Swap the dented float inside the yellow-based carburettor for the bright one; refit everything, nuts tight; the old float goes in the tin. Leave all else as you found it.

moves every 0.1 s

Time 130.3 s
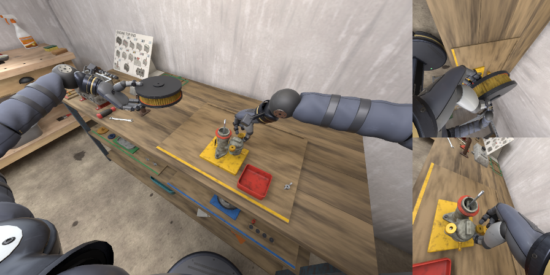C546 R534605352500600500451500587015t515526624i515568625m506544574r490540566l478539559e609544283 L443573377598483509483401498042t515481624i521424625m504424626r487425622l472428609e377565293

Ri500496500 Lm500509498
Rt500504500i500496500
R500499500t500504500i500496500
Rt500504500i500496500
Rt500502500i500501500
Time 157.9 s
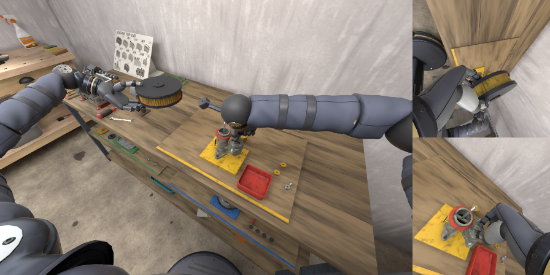C546 R529602345500600500554500584000t515536624i516557625m507544566r490541558l479540553e590543295 L443573377598483509483401498042t515481624i521424625m504424625r487425621l472428609e377565293

R501499499
R501494499m500501498r500501499l500501499
R501487499
R503484497
R508485495
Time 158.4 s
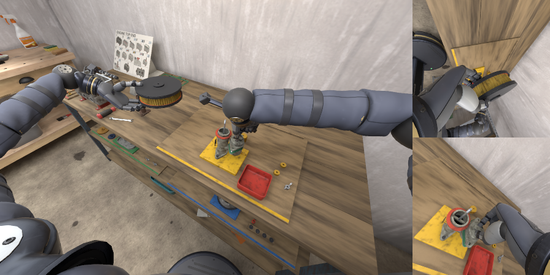C546 R530598344500600500554500584000t514536624i516557625m507545563r490542556l478541551e591541294 L443573377598483509483401498042t515481624i521424625m504424625r487425621l472428609e377565292

R523489494
R538493494
R549497496e538497475
R554502499
R550514502
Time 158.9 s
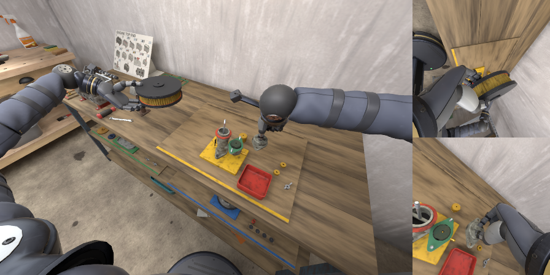C546 R552596343500600500554500584000t514536624i516557625m507545563r490542556l478541551e607540284 L443573377598483509483401498042t515481624i521424625m504424625r487425621l472428609e377565293

R541528504
R526541506 Lt498478495
R513549507e505523499
R505544505e498520504 Ll500501500
R502534502e497516504
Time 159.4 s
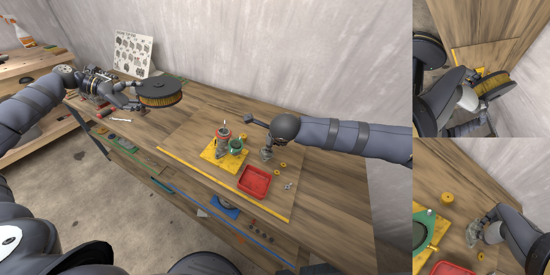C546 R562618346500600499554501584000t514536624i516557625m507545563r490542556l478541551e614551279 L443573377598483509483401498042t515481624i521424625m504424625r487425621l472428609e377565292

R500525500
R500518499t503517494r499501499
R500509499
R500502500
hold
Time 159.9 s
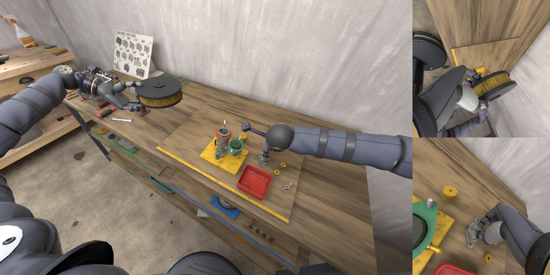C546 R562625346500600500554500584000t515536624i516557625m507545563r489543556l478541551e613556280 L443573377598483509483401498042t515481624i521424625m504424625r487425621l472428609e377566292

R500499499
Lt499478494
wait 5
Rt502509497i502491497
Rt500501500i500499500
Rt500499500i500501500
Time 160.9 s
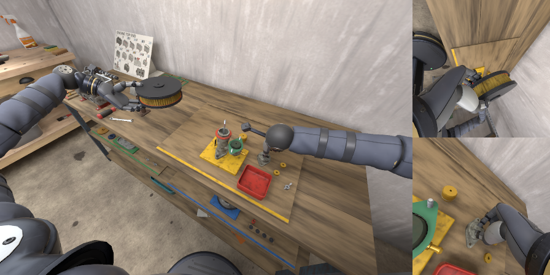C546 R562625346500600500554500584001t515535624i516558626m507545563r489543556l478541551e613556280 L443573377598483509483401498042t515480624i521424625m504424625r487425621l472428609e377566292

Rt500498500i500502500
Rt500497499i499503499
Rt500493500i499508500m500500502r500499502l500500502
Rt500485500i499515500m500499505r500498504
Ri499514500m500499504r500499503l501498505
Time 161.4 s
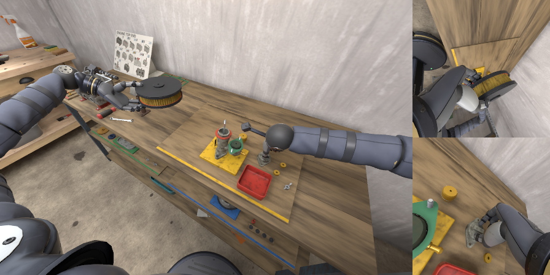C546 R562625346500600500554500584014t515526624i515567626m507544565r490542558l478541553e613556280 L443573377598483509483401498042t515480624i521424625m504424625r487425621l472428609e377566292

Ri500509500m499499507r500499506l501499503
Rm499500506l501498504
Rm500500506r500499505
Rr500500502l501499503
Rr500500502
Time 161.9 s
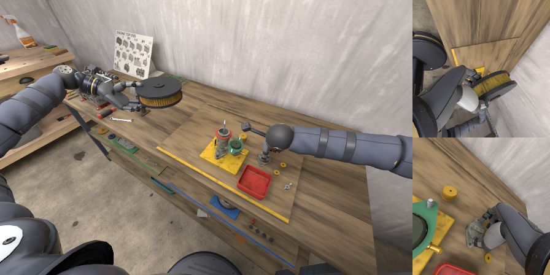C546 R562625346500600500554500584027t515518624i515576626m507543574r490540565l479539559e613556280 L443573377598483509483401498042t515480624i521424625m504424625r487425621l472428609e377566292

hold
R500494499
R500483499
R500469500
R498457499e500476498
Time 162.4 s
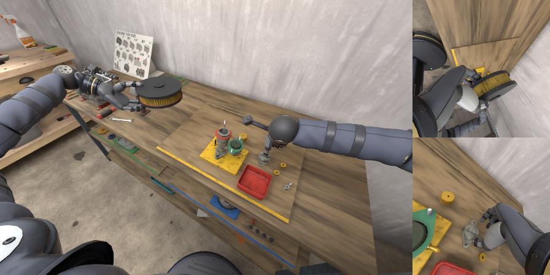C546 R562618346500600500554500584027t515518624i515576626m507543574r490540566l479539559e614553280 L443573377598483509483401498042t515480624i521424625m504424625r487425621l472428609e377566292

R491453496500497500500
R479456492500492500500
R467464489500487500500
R458473487500484500500
R454483490500482500500e484489512
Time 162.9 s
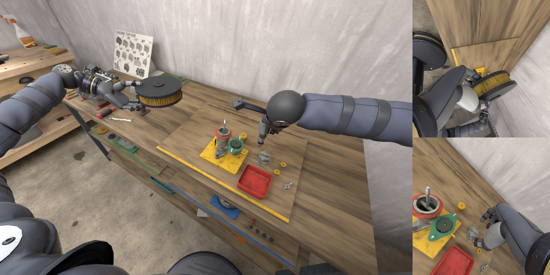C546 R549597342500600500540500592027t515518624i515576626m507543574r490540566l479539559e611541281 L443572377598483509483401498042t515480624i521424625m504424625r487425621l472428609e377565293

R452494498500481500500e479493516
R457503505500483500500e478499517
R470507509500488500500
R483507508500492501500
R494504504
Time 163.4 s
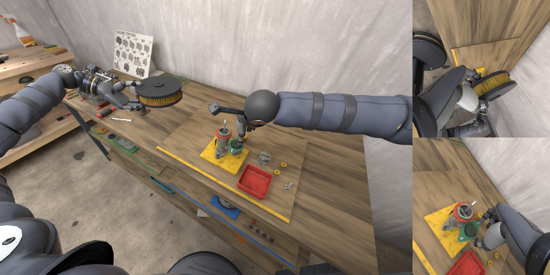C546 R530598344500600500514500599027t515518624i515576626m507543574r490540566l479539559e602541288 L443573377598483509483401498042t515480624i521424625m504424625r487425621l472428609e377565292

hold
hold
R500499499
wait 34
Li500513498
hold
hold
hold
hold
hold
hold
hold
hold
hold
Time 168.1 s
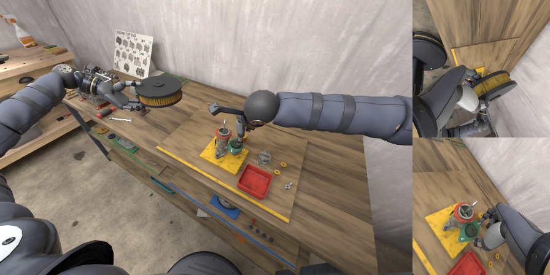C546 R530598344500600500514500599027t515518624i515576626m507543574r490540566l479539559e601541288 L443572377598483509483401498042t515481624i521424625m504424625r487425621l472428609e377565293

R499511500
R498521501 Lt500478495
R498523501
R499518501500500500500
R500511499
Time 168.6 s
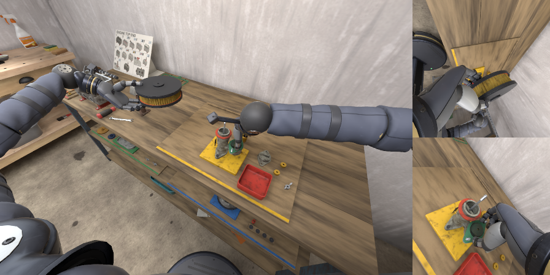C546 R529606345500600500514500599027t515518624i515576626m507543574r490540566l479539559e600546290 L443573377598483509483401498042t515481624i521424625m504424625r487425621l472428609e377565292

hold
Lt499478495
hold
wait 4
Rt500505500i500494500
hold
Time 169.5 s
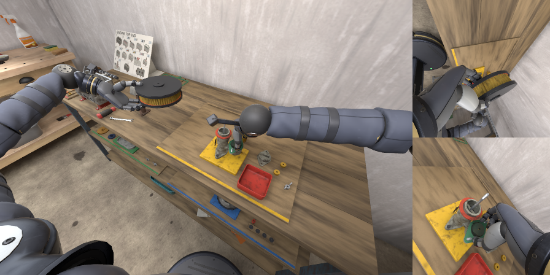C546 R529607345500600501514499599024t515520624i515574626m507543574r490540566l479539559e600547290 L443572377598483509483401498042t515481624i521424625m504424625r487425621l472428609e377565293

hold
Rt500504500i500494500
Rt501501500i501496499
Rt501505499i501492498m500500498r500500498l500501499
Rt501508499i502490498m500500497r500500497l501500497
Ri501492499m500500497l501500497
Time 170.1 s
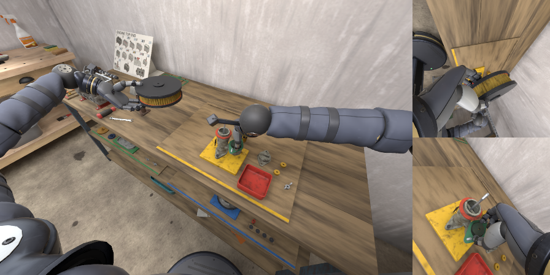C546 R529607345500600500514500599021t515522624i515571625m507543572r490540564l479539558e600547290 L443572377598483509483401498042t515481624i521424625m504424625r487425621l472428609e377565293

Ri501492499m500500497r500500497l501500497
Rm500500497r500500497
Rm500500497l500500498
Rm500500497r500501497l500500498
hold
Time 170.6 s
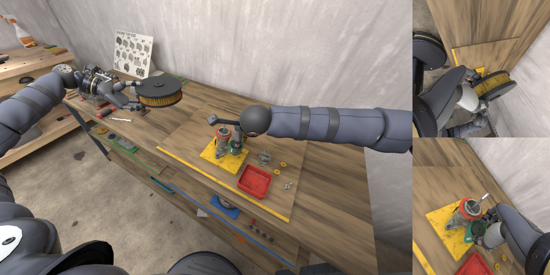C546 R529607345500600500514500599020t515522624i515571625m507544568r490540560l479539554e600547290 L443572377598483509483401498042t515481624i521424625m504424625r487425621l472428609e377565293

Rm500500497r500501497l500501498
hold
R500500500m500500497r500501498 Lr501503500
R500494500m500501498l500501499
R500486499e499489499
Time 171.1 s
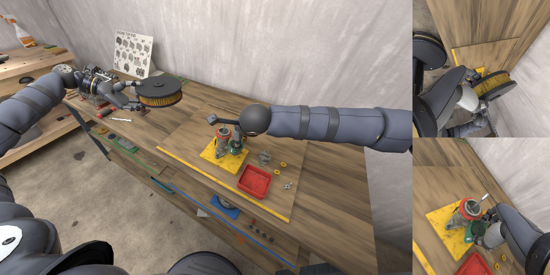C546 R529607345500600500514500599020t515522625i515571625m507544564r490542557l478540552e600546290 L443572377598483509483401498042t515481624i521424625m504424625r488425622l472428609e377565293

R501481499t501508498m500501499r500501499l500501499 Lr500504499
R501481498
R502481498
R504481497
R507481496
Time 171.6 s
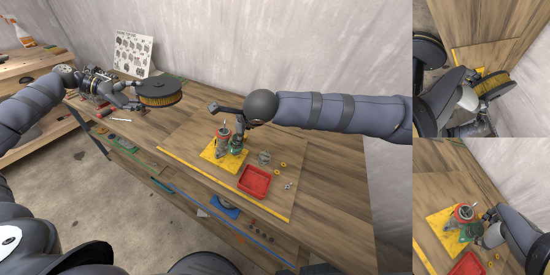C546 R529598345500600500514500599021t515522624i515571625m507545563r490543556l478541551e601541288 L443572377598483509483401498042t515481624i521424625m504424625r488425621l472428609e377565293

R507482495
R504488497
hold
Lr500503500
hold
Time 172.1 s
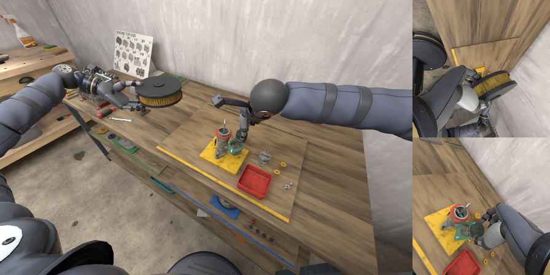C546 R531592343500600500514500599021t515522624i515571625m507545563r490543556l478541551e603539287 L443572377598483509483401498042t515481624i521424625m504424625r487425622l472428609e377565293

R500500499
Lr500504499
hold
hold
Lt499478494
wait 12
R506501488500493500500
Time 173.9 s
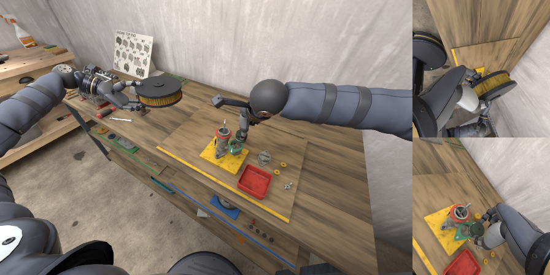C546 R531592343500600500514500599021t515522624i515571625m507545563r490543556l478541551e603539287 L443572377598483509483401498042t515481624i521424625m504424625r487425622l472428609e377565293

R512503476500485500500
R518504465500478500500e537504469
R521505459500473500500e542506460
R521509458500470500500e540511456
R518516462499472500500e535515458
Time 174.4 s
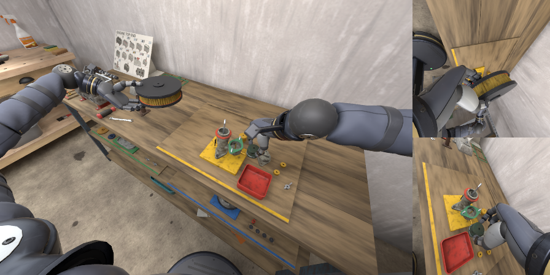C546 R540595326501600500473500596021t515522624i515571625m507545563r490543556l478541551e621542270 L443572377598483509483401498042t515481624i521424625m504424625r487425622l472428609e377565293

R514527471499480501500e524520468
R510537479499489501500e515522479
R505536489e507519491
R502527496500499500500e502514498
R500515499
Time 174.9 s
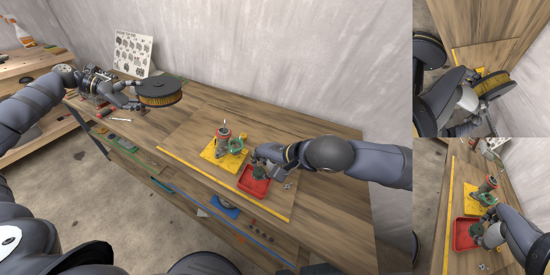C546 R544610316500600500454500589021t515522624i515571625m507545563r490543556l478541551e628551260 L443572377598483509483401498042t515481624i521424625m504424625r487425622l472428609e377565293

Lt498478495
hold
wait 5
Lt499478494
hold
hold
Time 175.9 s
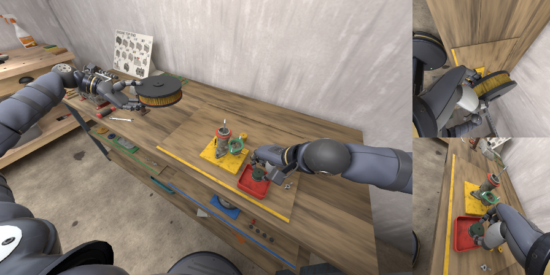C546 R544611317500600500454500589021t515522624i515571625m507545563r490543556l478541551e628552260 L443572377598483509483401498042t515481624i521424625m504424625r487425622l472428609e377565293

hold
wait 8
R501509500
R501517501
R500520500
R500518500
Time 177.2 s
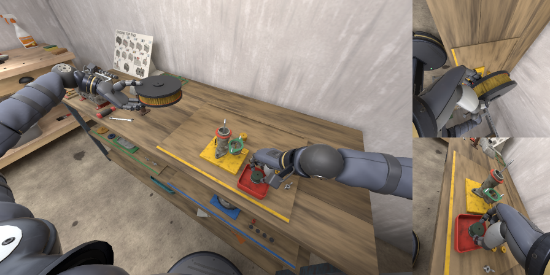C546 R544617317500600499454501589021t515522624i515571625m507545563r490543556l478541551e628555261 L443572377598483509483401498042t515481624i521424625m504424625r487425622l472428609e377565293

R500516500
R500514499
R500508499
hold
hold
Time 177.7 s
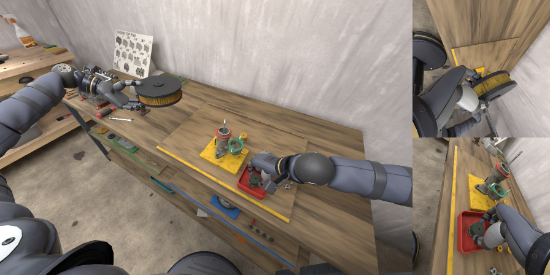C546 R544623317500600500454500589021t515522624i515571625m507545563r490543556l478541551e628559261 L443572377598483509483401498042t515481624i521424625m504424625r487425622l472428609e377565293

R500500499
hold
hold
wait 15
Rt501506499i500494499
Rt500502500i500498500
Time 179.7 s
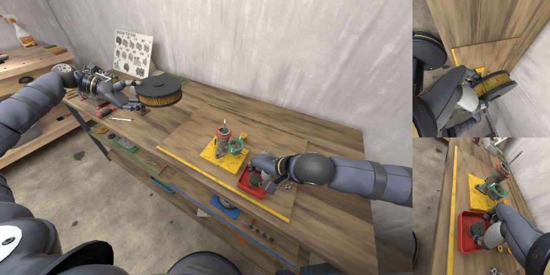C546 R544623317500600500454500589021t515522624i515571625m507545563r490543556l478541551e628559261 L443572377598483509483401498042t515481624i521424625m504424625r487425622l472428609e377565293

Rt500499500i500501500
Rt500498500i501502500
Rt500497500i500503500
Rt500496500i500504500
Rt500493500i500508500m500499505r500500503l500500503
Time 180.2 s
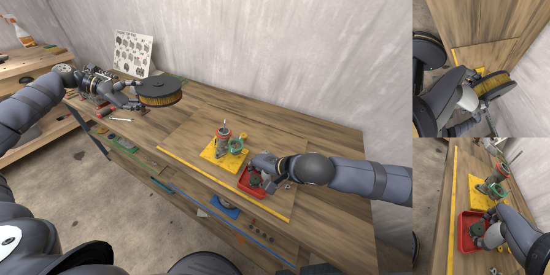C546 R544623317500600500454500589028t515518624i515576626m507545563r490543556l478541551e628559261 L443572377598483509483401498042t515481624i521424625m504424625r487425622l472428609e377565293

Rm500498507r500499504l500499503
Ri500504500m500499509r500498507l501498506
Rl500499504 Lt500478495
Rm499501504r500501503l500500503
R500499500r500500502l500500502
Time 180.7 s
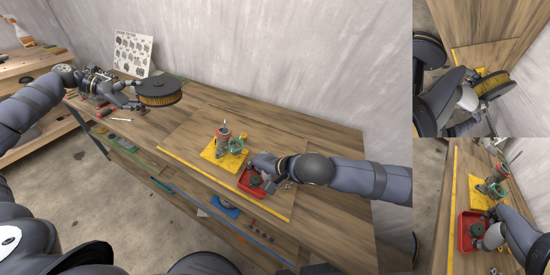C546 R544623317500600500454500589034t515513624i515581626m507543573r490541563l478540557e628559261 L443572377598483509483401498042t515481624i521424625m504424625r487425621l472428609e377565293

R500497500r500500502
R501487499m500500501
R501475499r500499501l501500501e501483499
R500461500
R499452500 Lt499478494r501503500
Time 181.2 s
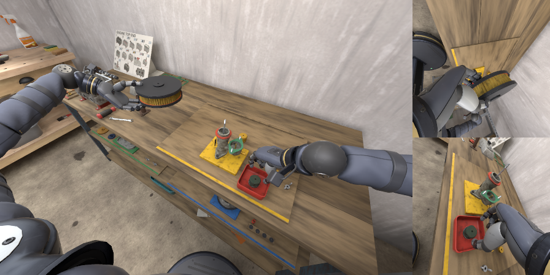C546 R544614317500600500454500589035t515513624i515581626m506544574r490540566l479539559e628553260 L443572377598483509483401498042t515481624i521424625m504424625r487425621l472428609e377565293

R500448499 Ll501501500
R500447500
R500447502e497471497 Lr500504499
R500448507 Li499513498l500501500
R500454520500501500500
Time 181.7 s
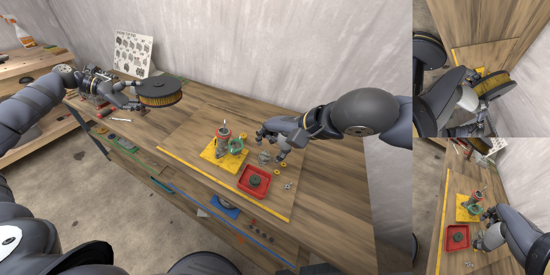C546 R544583319500600500455500589035t515513624i515581626m506544574r490540566l479540559e627539259 L443572377598483509483401498042t515480624i521424625m504424625r488425622l472428609e377565293

R499464533
R499478544500502500500 Li500513498
R499490550500503500500e481494526
R500497552500503500500e479497527 Lt499479495
R500499552501503500500e478500527
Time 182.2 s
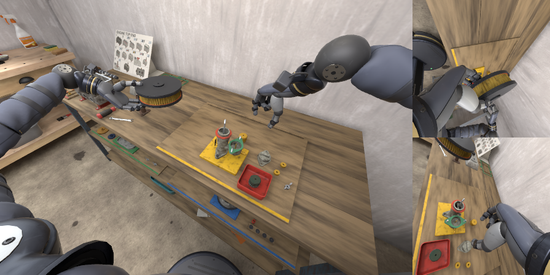C546 R544575341500600499458501591035t515513624i515581626m506544574r490540566l479540559e618534271 L443572377598483510483401498042t515480624i520424625m504424625r487425622l472428609e377565292

R500501552501503500500e476503528
R500502552e474502527
R500506551501502500500e473507527
R500514547501503500500e474511525 Ll500501500
R500530532e484516517
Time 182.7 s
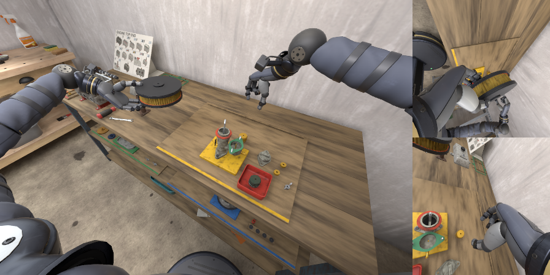C546 R544579370500600499462501593035t515513624i515581626m506544574r490540566l479540559e605537285 L443573377598483510483401498042t515481624i520424625m504424625r487425622l472428609e377565292

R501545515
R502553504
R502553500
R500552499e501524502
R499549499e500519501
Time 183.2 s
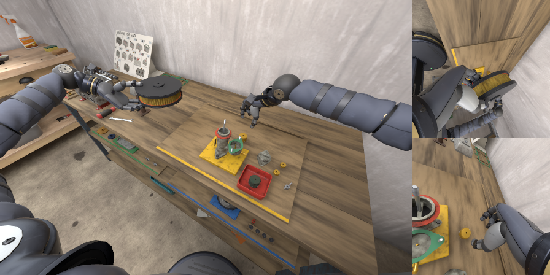C546 R544603373500600499462500593035t515513624i515581626m506544574r490540566l479540559e604550288 L443573377598483509483401498042t515481624i520424625m504424625r487425622l472428609e377565293

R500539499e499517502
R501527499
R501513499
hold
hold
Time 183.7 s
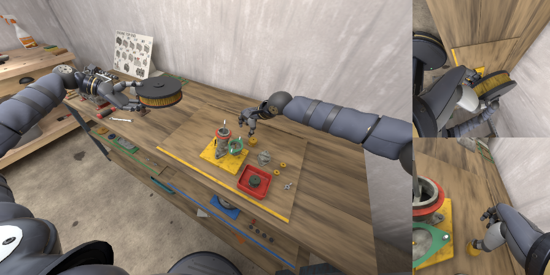C546 R544616372500600500462500593035t515513624i515581626m506544574r490540566l479540559e604556288 L443573377598483509483401498042t515481624i520424625m504424625r487425622l472428609e377565293

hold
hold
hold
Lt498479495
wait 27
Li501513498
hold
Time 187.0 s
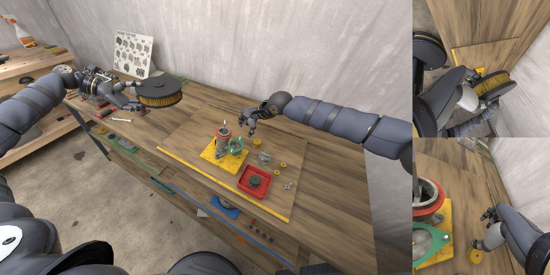C546 R544616372500600500462500593035t515513624i515581626m506544574r490540566l479540559e604556288 L443573377598483509483401498042t515481624i521424625m504424625r487425622l472428609e377565292

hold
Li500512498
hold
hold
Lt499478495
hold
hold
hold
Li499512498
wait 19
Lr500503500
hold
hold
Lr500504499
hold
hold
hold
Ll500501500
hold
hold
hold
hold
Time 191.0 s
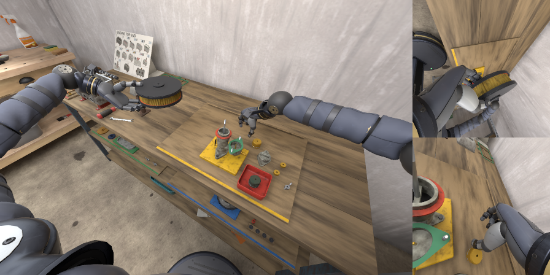C546 R544616372500600500462500593035t515513624i515581626m506544574r490540566l479540559e604556288 L443573377598483509483401498042t515481624i521424625m504424625r487425622l472428609e377565292

R508501494
R517504489
R526506484
R529508481
R525511483
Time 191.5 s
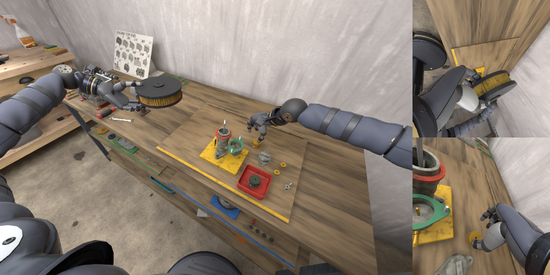C546 R555619366500600500462500593035t515513624i515581626m506544574r490540566l479540559e612557282 L443573377598483509483401498042t515481624i521424625m504424625r487425622l472428609e377565293

R517513488e511503490
R508514494
R502513498
R500508500
hold
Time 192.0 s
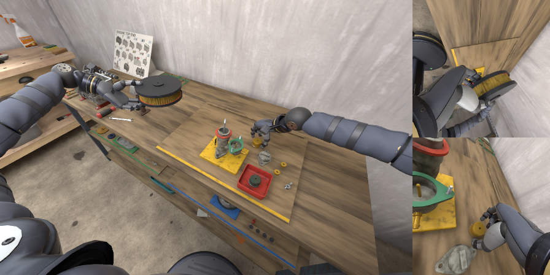C546 R558624363500600500462500593035t515513624i515581626m506544574r490540566l479540559e615559278 L443572377598483509483401498042t515481624i521424625m504424625r487425622l472428609e377565293

hold
hold
hold
hold
hold
hold
Li501512498
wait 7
Li499512498
hold
hold
hold
hold
Rt500505500i500495500
hold
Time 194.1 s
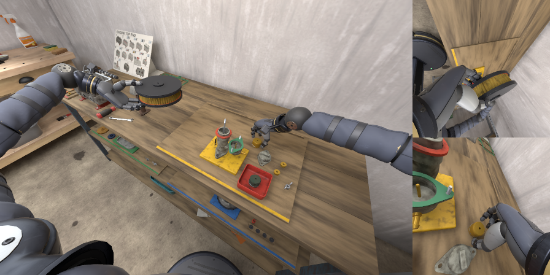C546 R558624363500600500462500593033t515513624i515580626m506544574r490540566l479540559e615559279 L443572377598483509483401498042t515481624i521424625m504424625r487425622l472428609e377565293

Rt500505500i500495500
Rt500504500i500495500
Rt500503500i500494500
Rt500503500i500494500
Rt500504500i500494500
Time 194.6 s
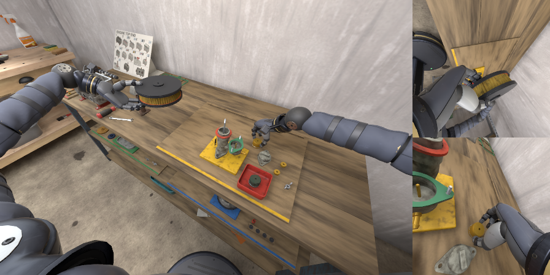C546 R558624363500600500462500593023t515519624i516571626m506544574r490540566l479540559e615559279 L443572377598483509483401498042t515481624i521424625m504424625r487425622l472428609e377565293

Rt500501500i500498499
Rt500505499i500494498m500500499r500500499
Rt501509498i501490497m500500497r500500497l500500497
Rt501510498
Rm500500497r500500497
